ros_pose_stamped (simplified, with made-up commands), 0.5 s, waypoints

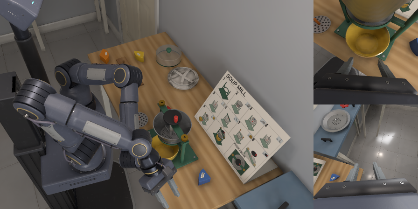R 308 -491 304, 29 -50 -82, -86 -51 0, 42. L 328 -200 54, 47 34 -82, 58 -81 0, 75. Base. Camera 152 -863 1225, 19 63 -76, 96 -28 0
right_pose: {position: {x: 0.3080, y: -0.4912, z: 0.3044}, orientation: {x: 0.828, y: -0.472, z: 0.261, w: 0.150}}
right_gripper: {position: 0.0425}
left_pose: {position: {x: 0.3277, y: -0.1999, z: 0.0539}, orientation: {x: -0.907, y: -0.293, z: -0.287, w: 0.093}}
left_gripper: {position: 0.0747}
base: {forward: 0.0000, left: 0.0000, turn_left: 0.000}

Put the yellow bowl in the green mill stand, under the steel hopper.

right_pose: {position: {x: 0.3080, y: -0.4912, z: 0.3043}, orientation: {x: 0.828, y: -0.472, z: 0.262, w: 0.151}}
left_pose: {position: {x: 0.3323, y: -0.1966, z: 0.0535}, orientation: {x: -0.907, y: -0.292, z: -0.287, w: 0.094}}
base: {forward: 0.0000, left: -0.0001, turn_left: 0.000}
